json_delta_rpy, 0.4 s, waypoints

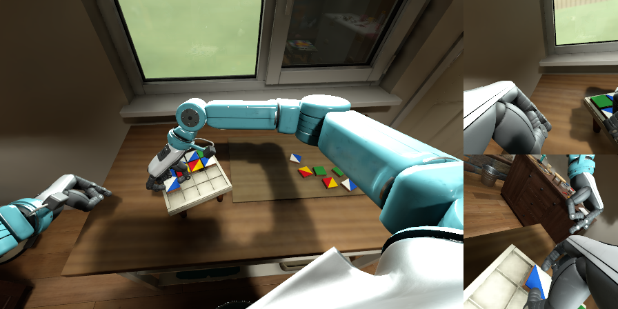R 483 -23 894, -5 -1 -100, 3 100 -1, 20, tips 17 22 107, 17 70 108, 6 45 63. L 503 127 938, 13 -54 -83, -98 -18 -4, 0, tips 21 -44 80, 18 -47 124, 6 -43 74. Base. Head -28 47. Camera 148 -37 1337, 60 -32 -73, -47 -88 0

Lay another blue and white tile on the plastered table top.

{"right": {"position": {"x": 0.1, "y": 0.0, "z": -4.5}, "rotation": {"roll": 0.0, "pitch": -0.1, "yaw": 0.0}, "grip": 0.23, "thumb": {"thumb_x": 0.0, "thumb_y": -1.5, "thumb_z": 0.1}, "index": {"index_x": 0.0, "index_y": 1.5, "index_z": 0.0}, "middle": {"middle_x": 0.0, "middle_y": 0.1, "middle_z": -0.1}}, "left": {"position": {"x": 0.0, "y": -0.1, "z": 0.1}, "thumb": {"thumb_x": 0.7, "thumb_y": -0.6, "thumb_z": 0.3}, "index": {"index_x": -0.1, "index_y": -0.4, "index_z": 0.3}, "middle": {"middle_x": 0.0, "middle_y": 0.0, "middle_z": -0.1}}, "base": {"forward": -0.2, "left": -0.2, "turn_left": 0.0}, "head": {"pan": -0.2, "tilt": 0.0}}
